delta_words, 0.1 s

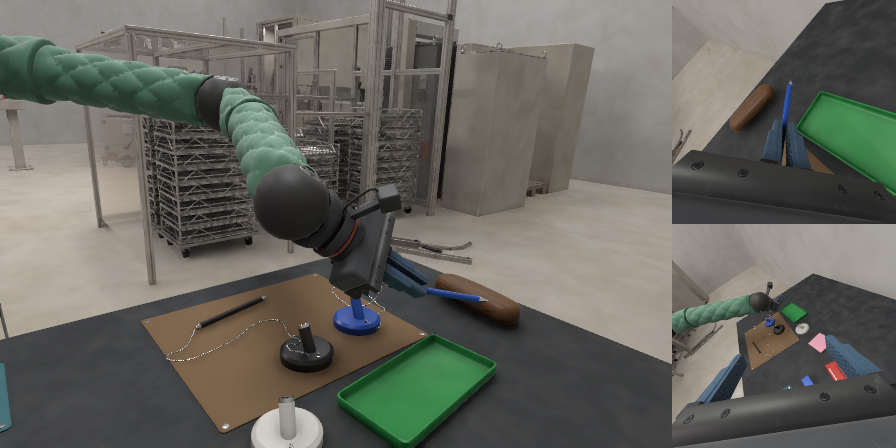R -359 21 235, 81 42 42, 36 20 -91, 110. L 117 237 534, 79 57 22, -22 61 -76, 7. Camera 333, 1 28 96, 100 -4 0

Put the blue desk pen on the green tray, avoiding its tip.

R right 0 L left 1 down 6 near 17 tipnear 7 ccw 6 tipright 1 close 7
